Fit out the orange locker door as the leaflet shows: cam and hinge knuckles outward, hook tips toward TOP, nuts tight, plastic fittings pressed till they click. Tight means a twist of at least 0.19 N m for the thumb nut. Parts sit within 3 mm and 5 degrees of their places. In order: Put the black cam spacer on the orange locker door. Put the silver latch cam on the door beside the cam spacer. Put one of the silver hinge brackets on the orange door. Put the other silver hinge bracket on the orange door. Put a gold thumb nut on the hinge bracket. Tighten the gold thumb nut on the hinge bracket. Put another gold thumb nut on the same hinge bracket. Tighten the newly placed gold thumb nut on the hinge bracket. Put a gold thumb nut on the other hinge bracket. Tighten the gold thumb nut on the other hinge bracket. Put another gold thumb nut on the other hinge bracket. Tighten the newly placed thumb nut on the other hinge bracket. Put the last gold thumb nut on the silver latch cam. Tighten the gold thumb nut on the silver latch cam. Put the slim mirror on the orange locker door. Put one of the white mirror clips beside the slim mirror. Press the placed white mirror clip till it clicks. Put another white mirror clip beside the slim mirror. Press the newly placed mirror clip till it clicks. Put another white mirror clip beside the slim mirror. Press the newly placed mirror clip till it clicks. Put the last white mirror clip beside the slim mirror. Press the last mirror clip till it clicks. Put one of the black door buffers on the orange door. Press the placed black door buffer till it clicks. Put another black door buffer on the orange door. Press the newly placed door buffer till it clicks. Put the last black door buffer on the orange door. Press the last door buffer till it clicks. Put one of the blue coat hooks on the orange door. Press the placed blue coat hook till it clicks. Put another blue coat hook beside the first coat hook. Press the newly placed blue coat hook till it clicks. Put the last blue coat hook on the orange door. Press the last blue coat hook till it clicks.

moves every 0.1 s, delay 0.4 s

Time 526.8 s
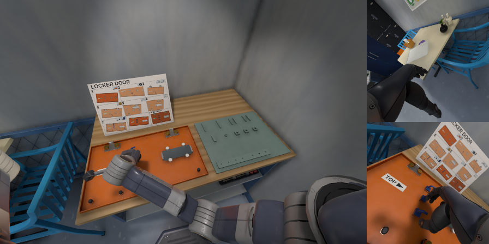C547 R446648317500600500471500596050t516516624i524580626m506580625r490540566l478539560e520630266 L351615218500600499597500475096t515512623i521394624m504394625r487393622l472396602e394575280

R526477483
R522481485
R518484488
R514487491
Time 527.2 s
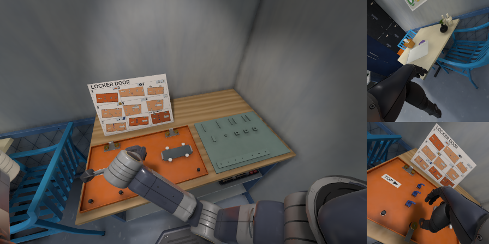C547 R457634310499600500471500596046t516516624i524577626m506577625r490540566l478539560e522632265 L351615218500600499597500475096t515512623i521394624m504394625r487393622l472396602e394575280

R510492494
R506495496
hold
hold
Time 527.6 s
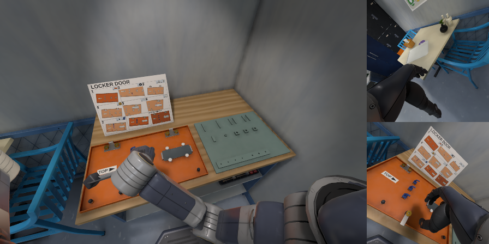C547 R466625304500600500471500596046t516516624i524577626m506577625r490540566l478539560e523632264 L351615218500600499597500475096t515512623i521394624m504394625r487393622l472396602e394575280

hold
hold
hold
hold
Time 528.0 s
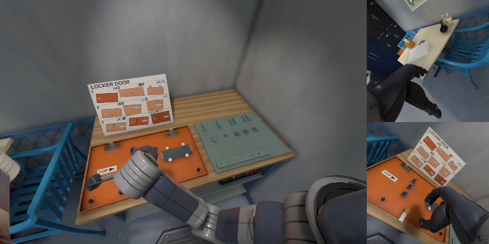C547 R469622302500600500471500596046t516516624i524577626m506577625r490540566l478539560e523632264 L351615218500600499597500475096t515512623i521394624m504394625r487393622l472396602e394575280

hold
hold
hold
hold
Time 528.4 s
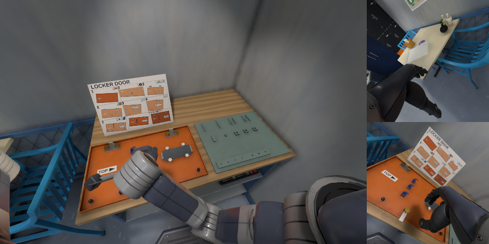C547 R469622302500600500471500596046t516516624i524577626m506577625r490540566l478539560e523632264 L351615218500600499597500475096t515512623i521394624m504394625r487393622l472396602e394575280

hold
hold
hold
hold
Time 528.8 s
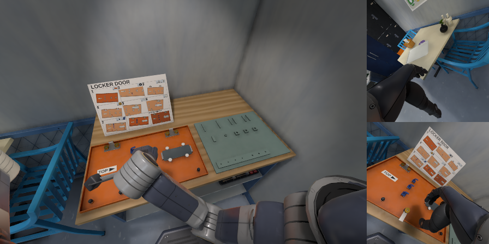C547 R469622302500600500471500596046t516516624i524577626m506577625r490540566l478539560e523632264 L351615218500600499597500475096t515512623i521394624m504394625r487393622l472396602e394575280

done
